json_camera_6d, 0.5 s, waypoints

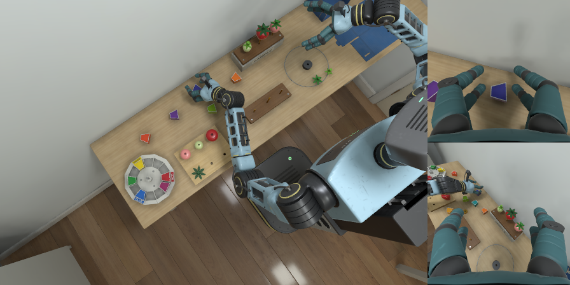R 310 -382 959, -81 -2 59, 6 -100 5, 112, tips 19 -66 131, 19 66 131, -19 66 131, -19 -66 131. L -77 -238 1209, -66 -38 65, 61 -78 16, 48, tips 19 32 131, 19 -32 131, -19 -32 131, -19 32 131. Base. Camera 1213, 1 -19 -98
{"right": {"position": [0.310, -0.382, 0.959], "rotation": [-0.587, -0.077, -0.806, 0.065, -0.997, 0.049], "gripper": 0.112, "thumb": [0.019, -0.066, 0.131], "index": [0.019, 0.066, 0.131], "middle": [-0.019, 0.066, 0.131], "ring": [-0.019, -0.066, 0.131]}, "left": {"position": [-0.077, -0.238, 1.209], "rotation": [-0.441, -0.503, -0.743, 0.610, -0.775, 0.163], "gripper": 0.048, "thumb": [0.019, 0.032, 0.131], "index": [0.019, -0.032, 0.131], "middle": [-0.019, -0.032, 0.131], "ring": [-0.019, 0.032, 0.131]}, "base": [0.000, 0.000, 0.000]}

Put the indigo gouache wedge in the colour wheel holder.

{"right": {"position": [0.310, -0.382, 0.958], "rotation": [-0.587, -0.076, -0.806, 0.065, -0.997, 0.048], "gripper": 0.112, "thumb": [0.019, -0.066, 0.131], "index": [0.019, 0.066, 0.131], "middle": [-0.019, 0.066, 0.131], "ring": [-0.019, -0.066, 0.131]}, "left": {"position": [-0.077, -0.233, 1.239], "rotation": [-0.448, -0.504, -0.739, 0.611, -0.776, 0.159], "gripper": 0.048, "thumb": [0.019, 0.032, 0.131], "index": [0.019, -0.032, 0.131], "middle": [-0.019, -0.031, 0.131], "ring": [-0.019, 0.032, 0.131]}, "base": [0.000, 0.000, 0.000]}
